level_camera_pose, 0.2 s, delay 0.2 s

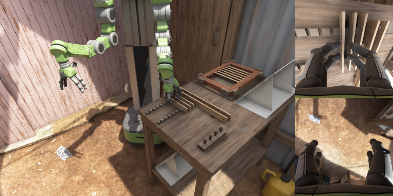R -502 582 948, 0 100 0, 96 0 -29, 126, tips 18 -74 147, 18 74 147, -18 74 147, -18 -74 147. L 115 668 896, 21 96 16, 77 -26 57, 16, tips 19 16 147, 18 -16 146, -18 -16 147, -18 16 146. Base. Camera 722, -4 59 81, 100 7 0
R374646487500600500596500471126t500500500i500500500m500500500r500500500 L529667474521596516577474557016t500500500i500500500m500500500r500500500 B500500500

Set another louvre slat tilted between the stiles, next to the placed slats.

L529670474521596516577474557016t500499500
